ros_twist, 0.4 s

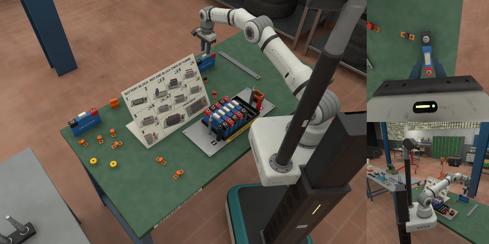R 716 339 136, -1 1 -100, 82 57 0, 32. Base. Camera -640 568 1117, 65 -5 -76, -8 -100 -1

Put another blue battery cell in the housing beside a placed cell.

twist: {linear: {x: 0.000, y: -0.001, z: -0.060}, angular: {x: 0.00, y: -0.01, z: -0.01}}
gripper: {position: 0.032}
cmd_vel: {linear: {x: 0.000, y: 0.000}, angular: {z: 0.000}}
